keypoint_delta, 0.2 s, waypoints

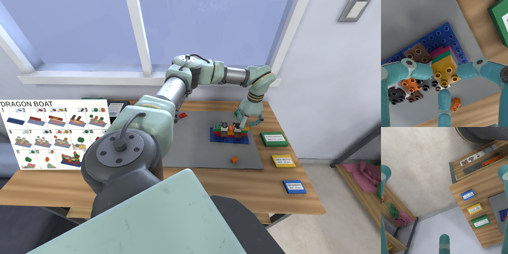R 422 228 -9, 0 100 0, -51 0 86, 142, tips 0 -82 147, 71 41 147, -71 41 147. L 255 517 509, -1 100 -1, 100 1 -9, 35, tips 0 26 133, 22 -13 132, -23 -13 133. Base. Head 59 46. Camera 611, 0 72 69, 100 0 0

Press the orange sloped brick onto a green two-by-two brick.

R500500500500500500500500500i500500500 L501475500495499501504500500t500500500i500500500m500500500 B500500500
